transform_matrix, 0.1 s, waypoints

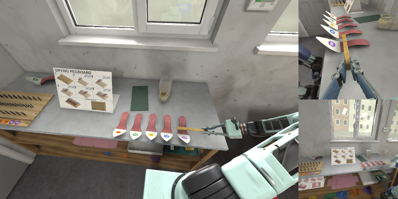R 392 -173 46, 12 83 -54, 98 -2 19, 13. Base. Head 6 49. Camera -3 143 758, 66 7 -75, 10 -99 0
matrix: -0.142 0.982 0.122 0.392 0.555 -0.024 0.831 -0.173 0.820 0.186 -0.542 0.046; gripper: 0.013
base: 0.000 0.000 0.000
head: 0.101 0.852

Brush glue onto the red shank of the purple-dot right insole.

matrix: -0.183 0.972 0.149 0.380 0.558 -0.022 0.830 -0.168 0.809 0.235 -0.538 0.038; gripper: 0.009
base: 0.000 0.001 0.000
head: 0.098 0.850
